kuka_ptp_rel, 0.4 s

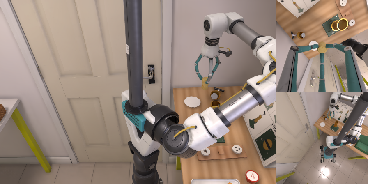R joints 130 23 -101 96 -57 91 78, 425 22 264, 0 1 -100, -99 15 0, 30, tips 0 -22 199, 19 11 199, -18 11 199. Torso joints 325. Base. Camera -338 -556 985, 40 65 -65, 81 -58 -7

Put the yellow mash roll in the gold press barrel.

PTP_REL {A1 0.96, A2 12.17, A3 1.16, A4 9.92, A5 -0.46, A6 2.76, A7 -8.63}
GRIP(15.4)
